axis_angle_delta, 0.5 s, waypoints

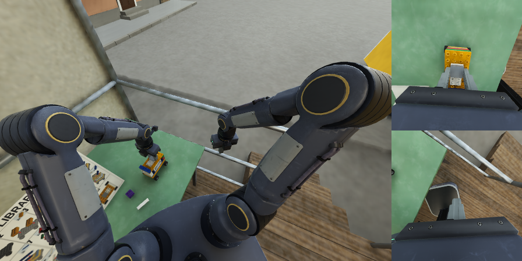R 329 -263 201, 0 0 -100, -12 -99 0, 0. L 456 73 127, 0 0 -100, -71 -70 0, 31. Base. Camera 44 -26 805, 58 -21 -79, -34 -94 0

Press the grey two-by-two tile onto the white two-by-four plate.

right position: 0.0 0.0 0.0; gripper: 0.0
left position: -0.2 0.1 -0.9; gripper: 0.0
base: 0.0 0.0 0.0
